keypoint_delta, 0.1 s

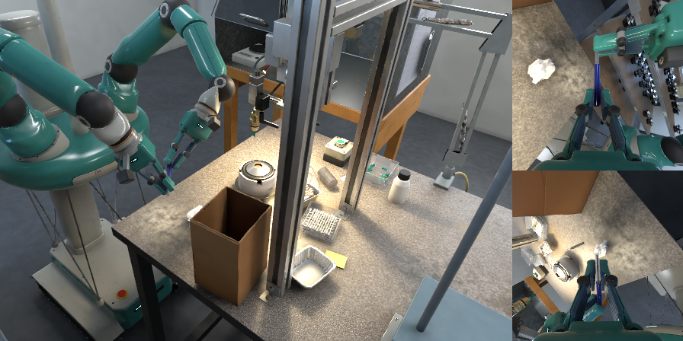R -186 574 695, 49 87 7, -86 50 -12, 7. L -186 574 795, -49 57 -66, -72 -69 -7, 12. Camera 714, 3 60 80, 100 -4 0

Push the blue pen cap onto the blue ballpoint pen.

R500500500494503500506496502 L502500491509507499492491498
